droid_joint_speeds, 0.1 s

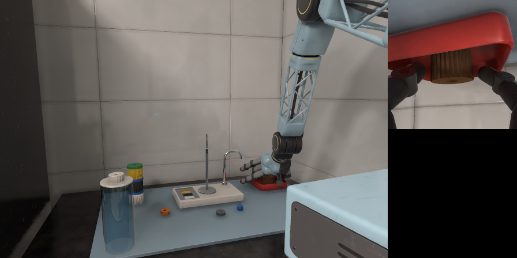R joints 19 58 0 101 1 -24 -83, 866 -276 49, 67 -24 -70, 41 91 9, 68, tips 0 -47 176, 30 109 169, 0 44 178, -30 110 169. Torso joints 605. Camera -33 414 415, 93 -35 -13, -36 -93 -1

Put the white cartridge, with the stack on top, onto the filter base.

[-0.01, -0.13, -0.01, 0.06, -0.01, 0.06, 0.01, 0.46, 0.000, 0.000, 0.000, 0.000, 0.015, -0.003, 0.000, 0.000, 0.000, 0.000, 0.000, 0.000, 0.001]
